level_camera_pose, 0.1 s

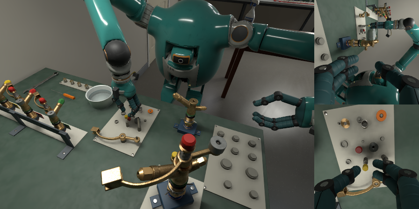R -109 442 433, 0 100 1, 89 0 -46, 21, tips 0 -20 145, 12 19 147, -12 19 146. L 312 338 337, -85 34 40, -27 -94 22, 30, tips 0 24 145, 12 -23 146, -12 -23 146. Base. Camera 537, 1 69 73, 100 -2 0
R473611358500600501589500454021t500500500i500500500m500500500 L578584334415534540473406522030t500500500i500500500m500500500 B500500500

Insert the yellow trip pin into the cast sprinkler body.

R473612358500600501589500454021t500501500
